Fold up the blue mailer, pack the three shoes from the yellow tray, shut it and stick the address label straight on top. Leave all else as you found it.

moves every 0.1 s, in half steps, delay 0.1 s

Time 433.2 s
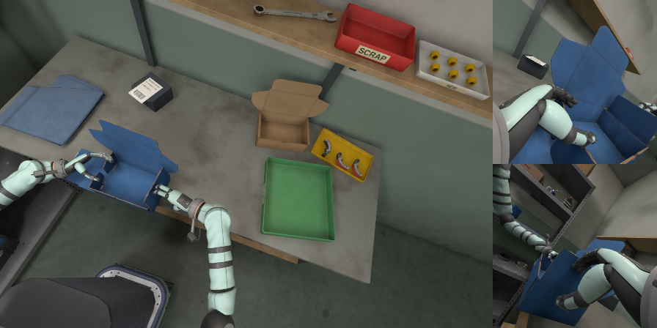C564 R459701307433571522442431544055t513505604i518573605m504573605e506692217 L407708332591516463461509408061t515497604i518424605m506423605e310705271

R467510520528488506500
R473510516523492506500
R485504509512496503500
hold
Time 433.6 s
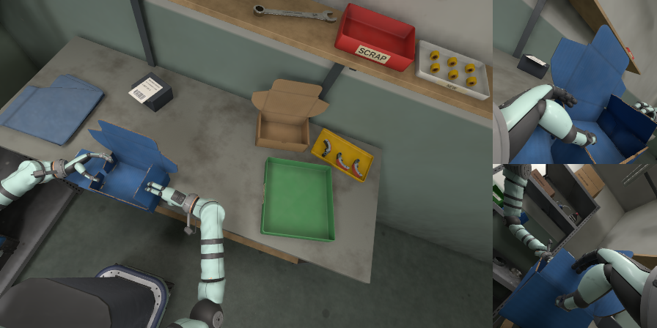C564 R454703311429564529443423528055t513505604i518572606m504573605e500697222 L406708332591516463461509408062t515497605i518424605m505422605e310705271

Ri500501499
hold
R496504502500500498500i500502499
R487518509504496496500
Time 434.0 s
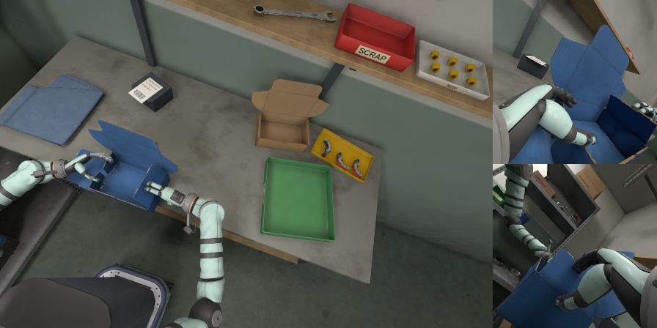C564 R453703311429564529442423528055t513505604i518573605m504573605e500697222 L406708332591516463461509408061t515497605i518424605m505422605e310705271

R479526514503494492500
R481520511497496484500
R486512507492500476500i500499500m499499500
R488508505490500471500
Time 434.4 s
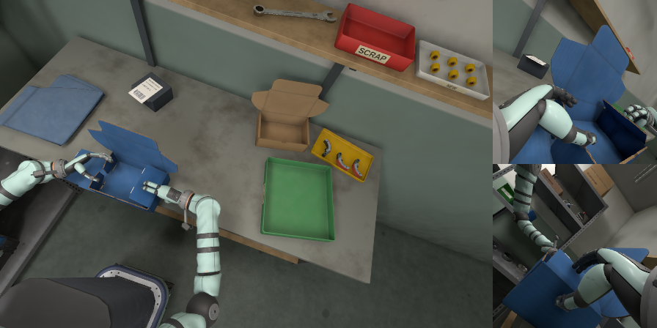C564 R450708313435572526433430527056t513505604i518574605m504574605e499695226 L406708332591516463461509408062t515497605i518424605m505422605e310705271

R488506503488500469500
R488504503488500469500i500500501
R488504503488500469500
R490506503488500469500m500500501
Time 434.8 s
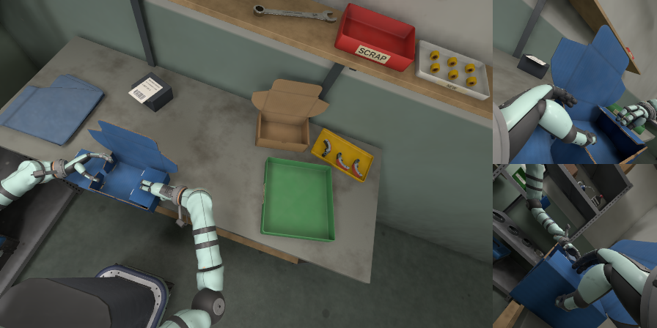C564 R448710314456588517418453533056t513505604i518574606m503573605e502688230 L406708332591516463461509408062t515497605i518424605m505422605e310705271

R490506503488500469500
R490506503488500469500
R492506503488500473500
R496502500
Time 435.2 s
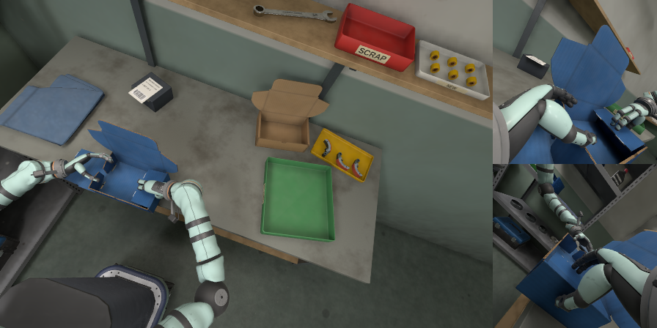C564 R447712314475596510411473536056t513505604i518573606m503574606e504681236 L406708332591516463461509408062t515497605i518424605m505422605e310705271

hold
R500498498500500500500t500501500m501499500
hold
R500502498500500496500i500497500m500499500
R500510498497496488500
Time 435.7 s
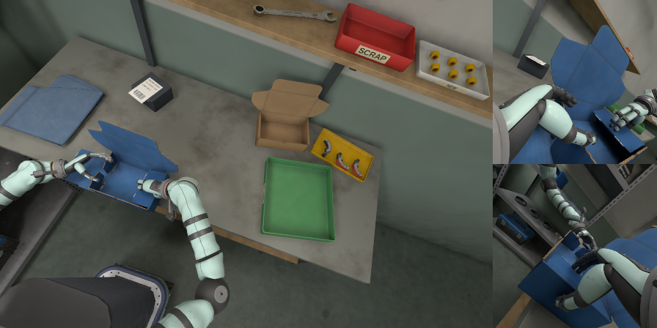C564 R448712314476597509410475536056t513505604i518573606m504574606e504680236 L406708332591516463461509408062t515497605i518424605m505422605e310705271

R500514498493494484500i500497500
R500516498493492482500t500505500i500499500m500498500
R500516496493494480500t500508500i500498500
R502512496495496484500t500508500i500497500m500497500
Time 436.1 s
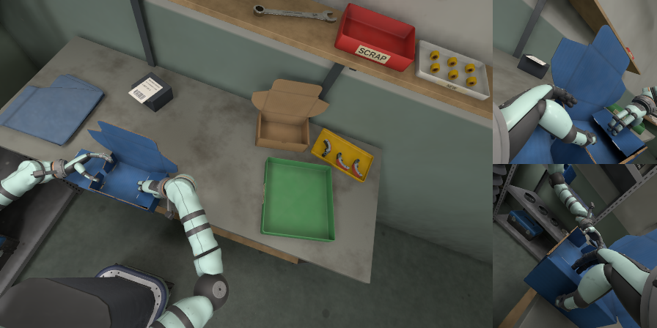C564 R448716314487599504407487533051t513508604i518571606m503572606e502677240 L406708332591516463461509408061t515497605i518424605m505422605e310705271

R502510498495498486500t500507500i500496500m500496500
R500508498495500488500i500495500m500495500
R500510498497500488500t500505499i500495499m500495499
R500510498497500488500t500506499i500496499
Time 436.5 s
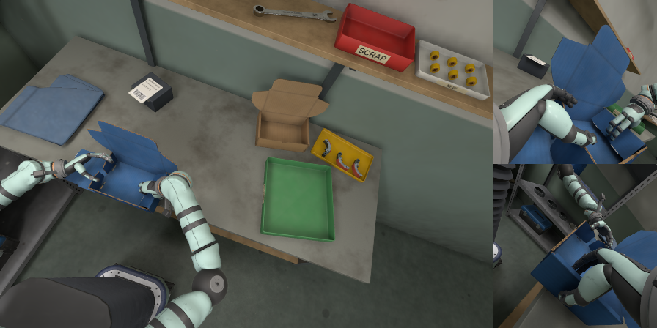C564 R449718313497600500406497533041t513514604i517567605m503568605e502675242 L406708332591516463461509408061t515497605i518424605m505422605e310705271

R502506498497500490500t500506500i500496500m500497500
R502504498498500494500t500507499m500497500
R502504496t500508499i500496500m500497500
R502502496500500498500t501509498i500495499m500496499
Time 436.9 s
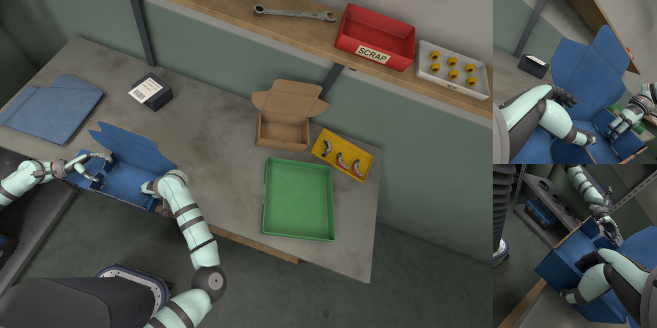C564 R450720313503600498406504533032t512519604i517562605m503563605e501674243 L406708332591516463461509408061t515497605i518424605m505422605e310705271

R502502498t501510498i500494499m500496499
R502500498t501510498i500494499m500496499
R502500498t501510498i500493499m500496499
R502500498t501510498i500493499m500496500
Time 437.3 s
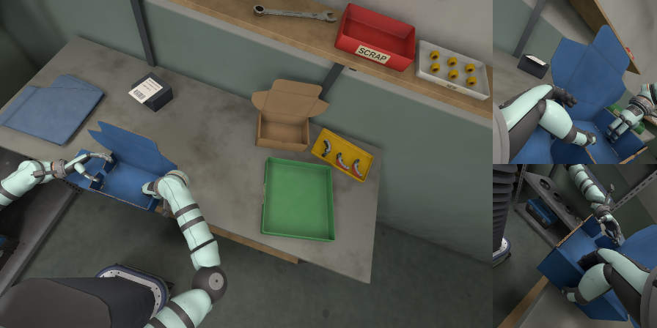C564 R451720313505600498406505533025t513523603i517559604m503560604e502674243 L406708332591516463461509408061t515497605i518424605m505422605e310705271

R504500496t501511498i500492499m500496500
R504500496500500506500t501512497i500491498m501495499
R504500498503500510500t501513497i500490498m501494499
R506498498505500510500t501514496i500489497m500493498
